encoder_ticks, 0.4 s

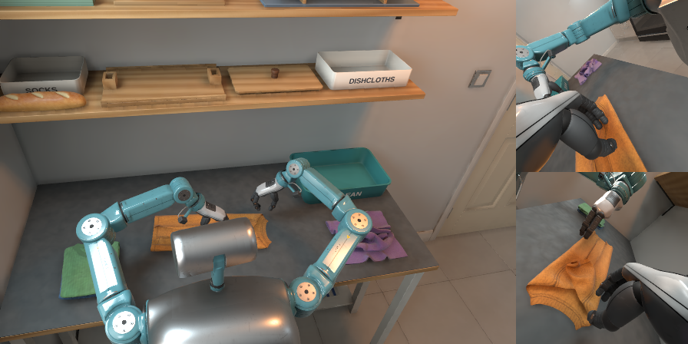R joints 127 56 -90 89 122 -75 -40, 593 -243 897, 0 0 -100, 28 96 0, 29, tips 15 25 124, 21 69 125, 4 69 126. L joints 125 21 -84 96 115 -64 -19, 505 -39 897, 0 0 -100, 7 100 0, 30, tips 15 -24 124, 21 -69 125, 4 -69 125. Torso joints 78. Base. Camera -403 88 1950, 74 -22 -64, -23 -97 7
3499,2684,1029,3059,3436,1197,1593,29,15,25,124,21,69,125,4,69,126,3468,2292,1094,3143,3355,1319,1832,30,15,-24,124,21,-69,125,4,-69,125,78,0,0,2048

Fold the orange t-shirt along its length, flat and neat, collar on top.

3484,2658,1045,3003,3471,1143,1488,30,15,24,124,21,69,125,4,69,126,3473,2253,1092,3123,3381,1316,1792,29,16,-24,124,21,-69,125,4,-70,125,78,0,0,2048
